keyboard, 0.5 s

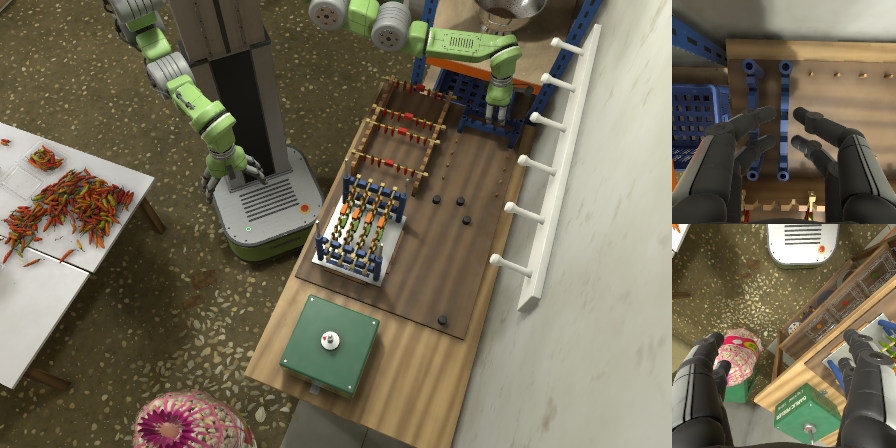R -267 1118 689, 0 100 0, 92 0 38, 126, tips 18 -74 147, 18 74 147, -18 74 147, -18 -74 147. L 490 1245 1009, 19 98 -7, -37 0 -93, 18, tips 18 17 146, 18 -17 147, -18 -17 147, -18 17 146. Base. Camera 1373, -1 89 46, 100 1 0

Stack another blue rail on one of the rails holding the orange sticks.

L> f35
